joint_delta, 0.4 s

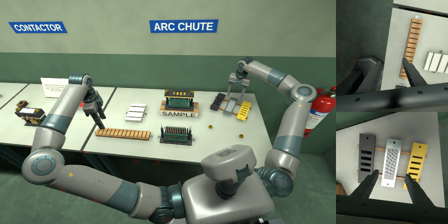R joints 121 43 -116 75 -68 92 -111, 679 -376 124, 0 0 -100, -66 -75 0, 76. L joints -17 128 34 89 126 -101 -70, 498 482 278, 0 0 -100, 100 0 0, 60. Torso joints 565. Base. Camera -109 203 923, 68 -8 -73, -18 -98 -6

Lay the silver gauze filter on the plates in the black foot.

R450509489520472437510500 L500499500501500500500500 B500500500
